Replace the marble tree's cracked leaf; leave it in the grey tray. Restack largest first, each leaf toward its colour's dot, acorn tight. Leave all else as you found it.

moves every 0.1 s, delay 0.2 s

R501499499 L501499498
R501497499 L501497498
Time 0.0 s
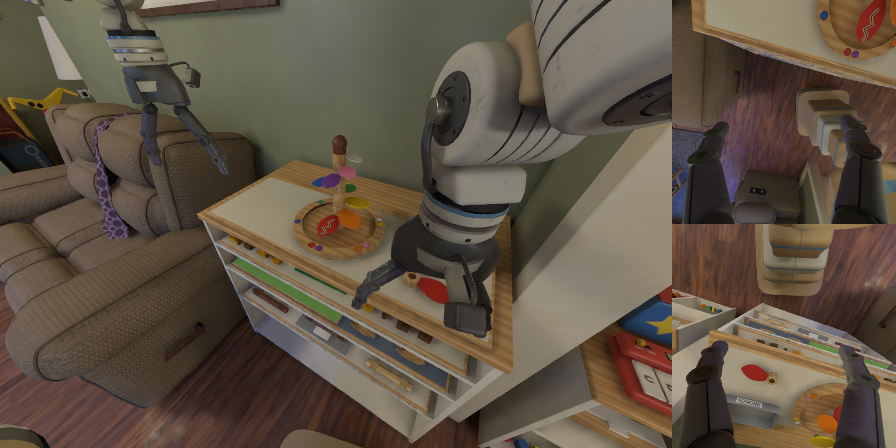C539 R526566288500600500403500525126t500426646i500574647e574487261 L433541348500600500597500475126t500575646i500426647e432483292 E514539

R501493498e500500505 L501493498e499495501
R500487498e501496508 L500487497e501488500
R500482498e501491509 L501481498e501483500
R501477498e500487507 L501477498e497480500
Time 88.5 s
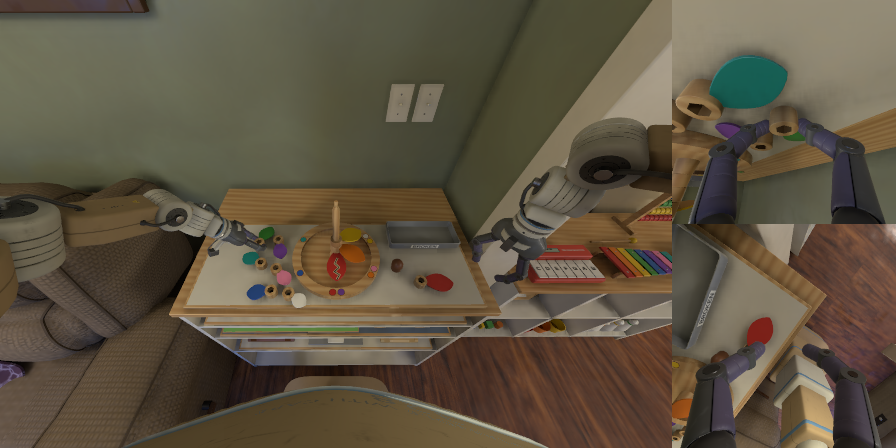C549 R591617320500600500552500414043t500470646i500529647e623526282 L436650362535587535429500570027t500522646i500478646e395556293 E500549

Lt500507500i500493500
hold
Li500497500
hold
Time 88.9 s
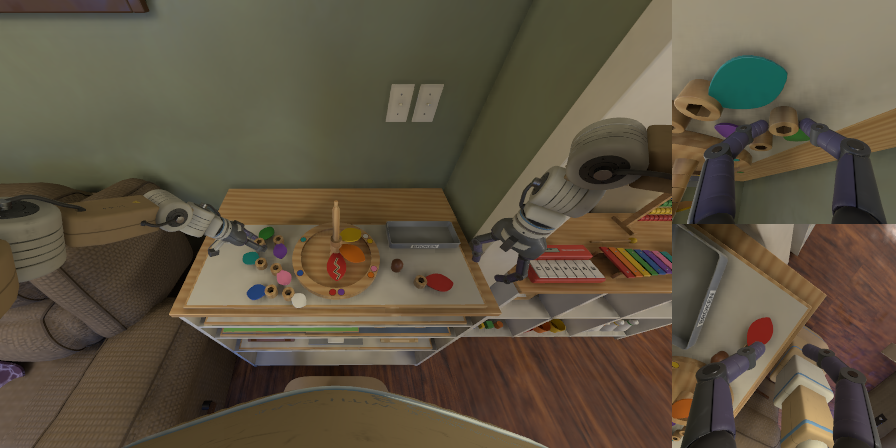C549 R591617320500600500552500414043t500470646i500529647e623526282 L436650362535587536429500570041t500529645i500472646e395556293 E500549

hold
hold
hold
L501498499
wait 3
L499492497
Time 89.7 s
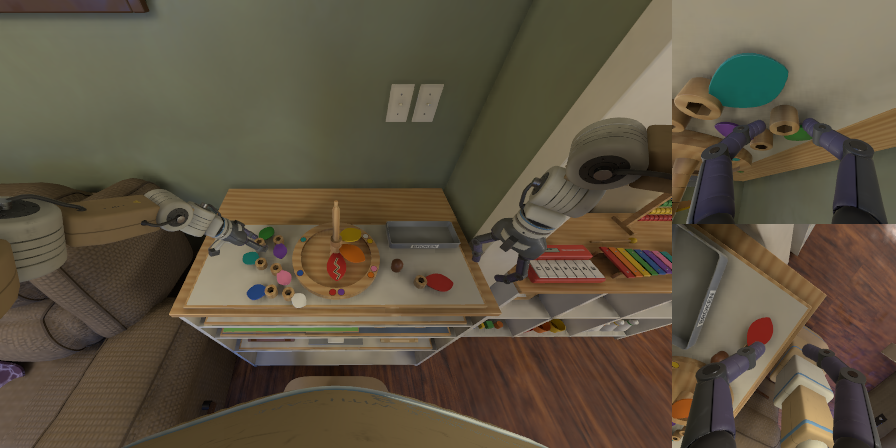C549 R591617320500600500552500414043t500470646i500529647e623526282 L436650362535587536429500570043t500530645i500471646e395556293 E500549

L501484495500502500500
L511476493500506500500
L523470491500511500500
L538469489500517500500
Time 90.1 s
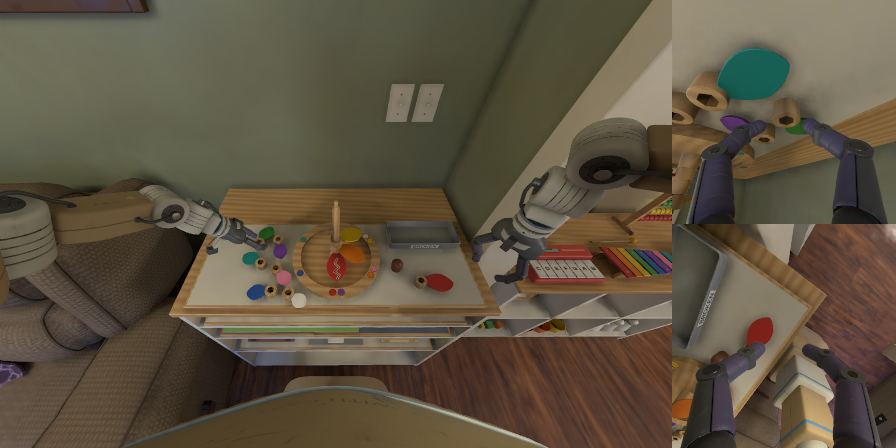C549 R591617320500600500552500414043t500470646i500529647e623526282 L438644361536587534432500573043t500530645i500471646e393553293 E500549

L551469488500522500500
L557470487499523500500
L558470487499524500500e536480518
L557470488500524499500e539481517
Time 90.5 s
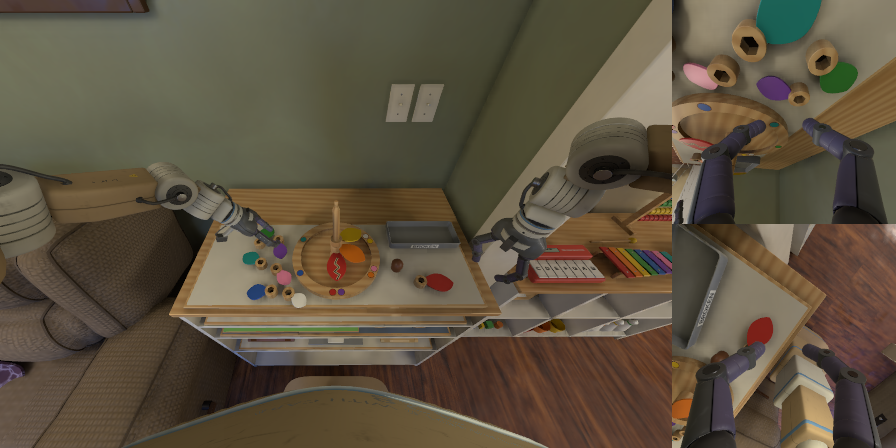C549 R591617320500600500552500414043t500470646i500529647e623526282 L458631356544587523455500589043t500530645i500471646e399545298 E500549

L556471488500524499500e544481515
L554476489500521500500e548486512
L551483490500518500500
L539493493500511500500
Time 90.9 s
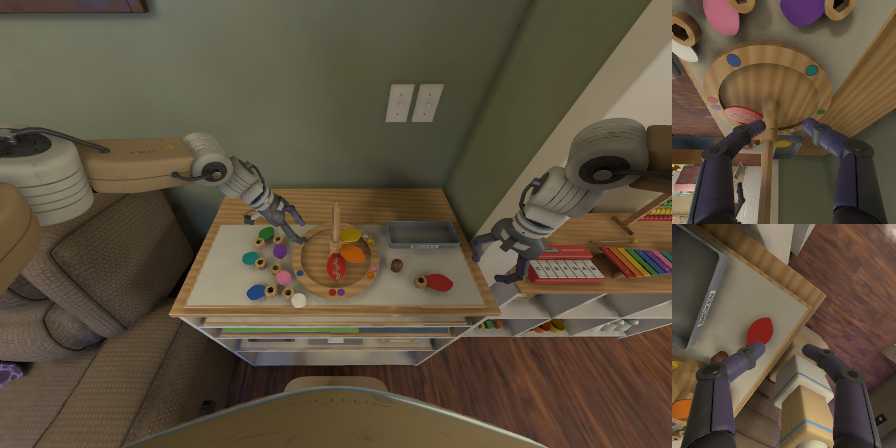C549 R591617320500600500552500414043t500470646i500529647e623526282 L482620351549587506488500599043t500530645i500471646e416537304 E500549

L526500496500505500500
L514503498
L505502499
L501500499
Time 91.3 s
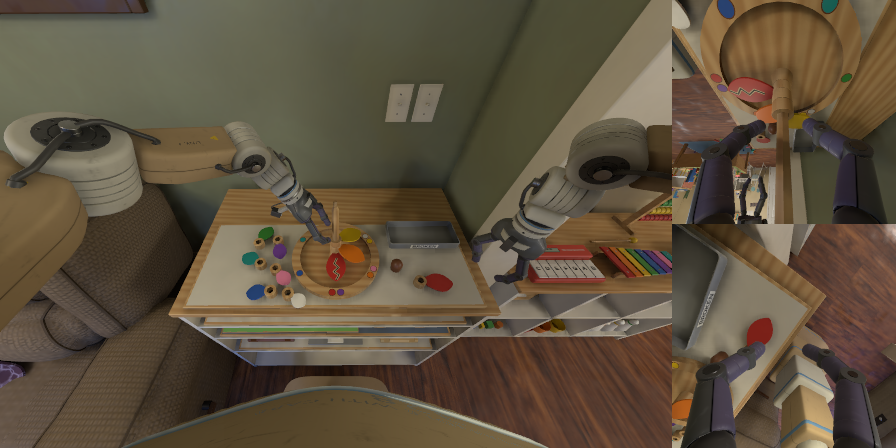C549 R591617319500600500552500414043t500470646i500529647e622526282 L495620350549587501498500600043t500530645i500471646e428537305 E500549

hold
hold
hold
hold
L498499498
